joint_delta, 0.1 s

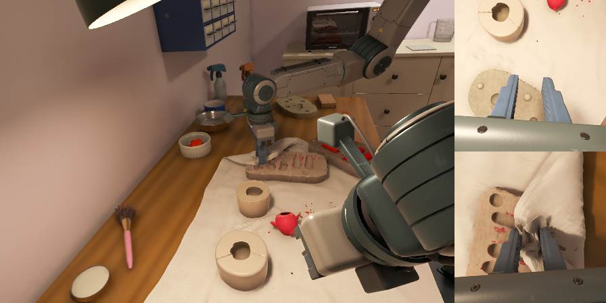R joints 9 19 80 19 -90 12, 511 -402 41, -1 0 -100, -26 -97 0, 22. L joints 40 -10 57 21 -99 -93, 687 37 196, -9 -46 -88, -98 21 -1, 27. Torso joints 904. Camera 869 190 481, -34 -79 -51, -90 44 -8

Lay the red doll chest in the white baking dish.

R500500500501500500496 L500500499500500500500
